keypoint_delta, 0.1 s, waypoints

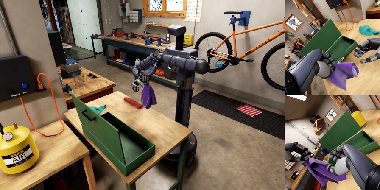R -36 613 1320, 51 8 -86, -86 0 -51, 23, tips 15 28 124, 21 66 125, 4 65 125, -13 66 122, -28 68 109. L 20 543 1233, -5 100 -2, 88 6 46, 0, tips 16 -47 121, 22 -59 125, 4 -56 124, -13 -53 122, -28 -55 109. Base. Camera 926, -1 46 89, 100 2 0

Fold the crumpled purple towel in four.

R505499494504500503497500498t500500500i500500500m500500500r500500500l500501500 L500501500t503481490i498516494m501506497r500499500l500500500 B500500500
